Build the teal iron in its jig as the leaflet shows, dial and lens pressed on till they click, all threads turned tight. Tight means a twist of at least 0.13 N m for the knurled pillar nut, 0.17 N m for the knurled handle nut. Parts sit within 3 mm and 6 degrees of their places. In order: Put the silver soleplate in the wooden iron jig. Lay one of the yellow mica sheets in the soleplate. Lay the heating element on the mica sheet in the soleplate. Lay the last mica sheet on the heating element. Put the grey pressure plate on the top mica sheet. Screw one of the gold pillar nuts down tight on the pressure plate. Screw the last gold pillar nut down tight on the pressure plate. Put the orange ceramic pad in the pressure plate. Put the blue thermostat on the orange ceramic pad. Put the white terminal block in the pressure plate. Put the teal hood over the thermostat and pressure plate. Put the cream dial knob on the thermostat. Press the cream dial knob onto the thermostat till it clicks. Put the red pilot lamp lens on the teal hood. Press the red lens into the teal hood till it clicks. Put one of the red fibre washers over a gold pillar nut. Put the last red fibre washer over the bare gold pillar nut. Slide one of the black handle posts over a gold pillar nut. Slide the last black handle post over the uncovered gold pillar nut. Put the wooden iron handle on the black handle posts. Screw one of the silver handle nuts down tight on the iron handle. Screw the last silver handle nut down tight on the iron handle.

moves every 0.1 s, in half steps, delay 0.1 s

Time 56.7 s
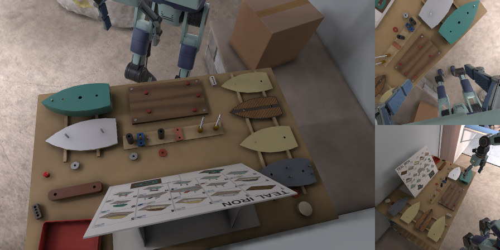C563 R471625387500600500406500535138e486516464

hold
B502501504
B508502514
B516504528
B524506542
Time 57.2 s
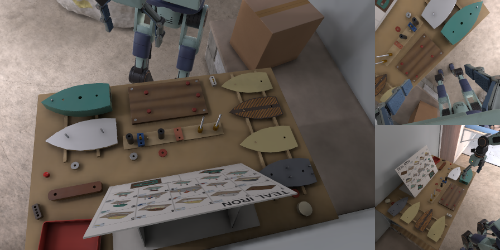C563 R474625384500600500405500532138e487516462

B530508554
B535510563
B538511569
B540512573
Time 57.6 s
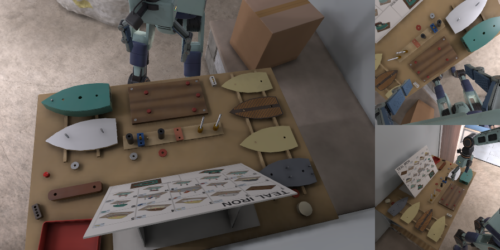C563 R493625368500600500401500515138e491516449

B539512571
B538512569
B535511563
B530509555
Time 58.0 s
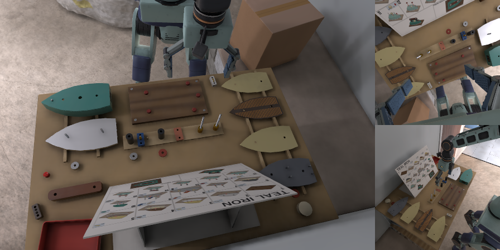C563 R521625352499600500400499493138e502516431

B524507545
B517504532
B510502519
hold
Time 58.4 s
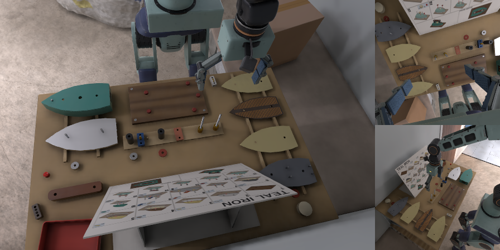C563 R538625347499600500402499481138e511516421

hold
hold
hold
hold
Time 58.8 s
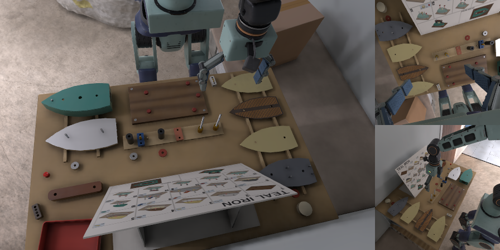C563 R538625347500600500402500481138e511516420

R471486496500516500482
R437474492500532500500
R414484491500538500500
R404506489500538500500
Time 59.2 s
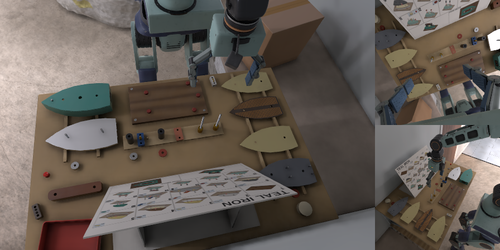C563 R529622346500600500400500497127e510515422

R402518487500536500500
R400524488500536500500
R402526487500536502500
R402530487500536502500
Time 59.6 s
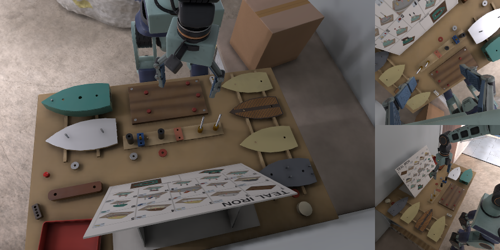C563 R507626343500600500403500525120e506515421

R403532487500536500500
R404534489500536500500
R404536489498538502500
R404536489498538502500
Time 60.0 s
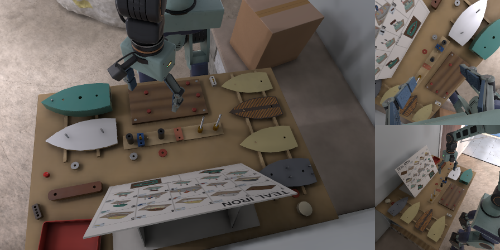C563 R486633340501600501414500551120e502518414

R406538488498536502500
R408540488500536502500
R408542488500536500500
R408544490498536500500
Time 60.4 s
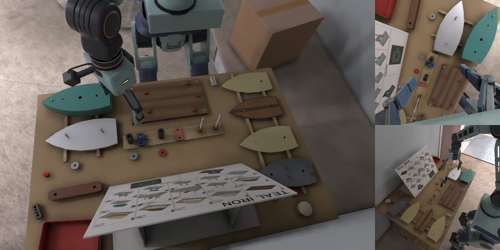C563 R465642337500600501432500573120e497522404

R408546490498536502500
R412548489500536502500
R414554489500536500500
R418558490498536500500
